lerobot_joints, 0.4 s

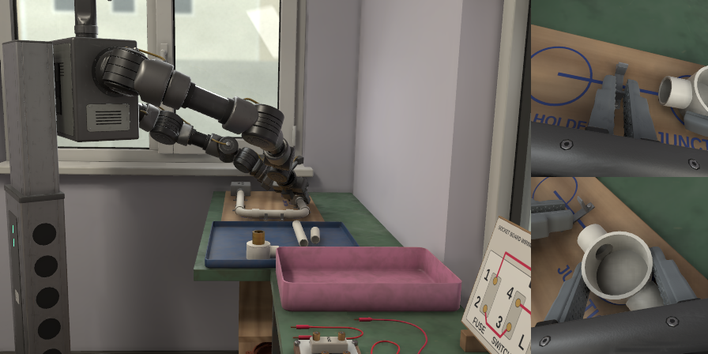R joints 68 25 -102 69 -11 -19 -89, 734 -128 29, 68 37 -63, 48 -88 0, 58. L joints 58 -1 -74 37 -15 -13 -117, 773 -39 32, 69 -46 -57, -54 -84 2, 10. Torso joints 747. Base. Camera -471 -1661 437, 56 81 -17, 82 -57 2
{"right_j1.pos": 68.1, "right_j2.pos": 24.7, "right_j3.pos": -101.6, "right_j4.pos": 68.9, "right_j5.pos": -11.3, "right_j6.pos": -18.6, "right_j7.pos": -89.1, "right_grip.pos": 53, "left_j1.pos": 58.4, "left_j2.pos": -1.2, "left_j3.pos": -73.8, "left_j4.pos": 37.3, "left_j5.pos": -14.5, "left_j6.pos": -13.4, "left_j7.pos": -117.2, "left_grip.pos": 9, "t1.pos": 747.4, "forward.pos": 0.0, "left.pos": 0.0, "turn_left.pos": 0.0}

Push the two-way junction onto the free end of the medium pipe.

{"right_j1.pos": 68.4, "right_j2.pos": 24.3, "right_j3.pos": -101.2, "right_j4.pos": 68.9, "right_j5.pos": -13.1, "right_j6.pos": -19.6, "right_j7.pos": -87.9, "right_grip.pos": 44, "left_j1.pos": 58.2, "left_j2.pos": -0.9, "left_j3.pos": -74.1, "left_j4.pos": 38.7, "left_j5.pos": -13.7, "left_j6.pos": -15.8, "left_j7.pos": -117.0, "left_grip.pos": 0, "t1.pos": 747.2, "forward.pos": 0.0, "left.pos": 0.0, "turn_left.pos": 0.0}
